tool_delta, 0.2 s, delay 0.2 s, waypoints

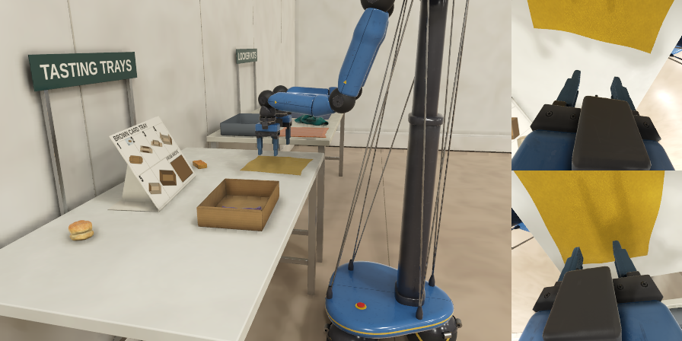R 109 425 1920, 0 100 -1, -94 0 33, 58. L 42 424 1712, 0 100 0, 94 0 -33, 58. Base. Camera 531, -1 28 96, 100 2 0

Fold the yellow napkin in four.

R502499499500500500500 L498500500500500499500 B501466500
